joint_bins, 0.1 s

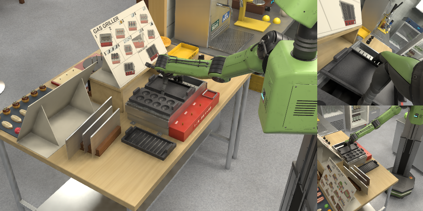R joints 26 42 46 -81 98, 411 -647 935, 4 -3 -100, -50 -87 0, 96, tips 15 -20 119, 21 114 119, 4 114 120, -12 115 117. Torso joints 867. Base. Camera 407 937 2008, 3 -80 -60, -100 -4 0

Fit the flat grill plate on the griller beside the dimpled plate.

139 128 114 128 123 255 128 128 128 128 128 128 128 128 128 128 128 128 128 128 128 128
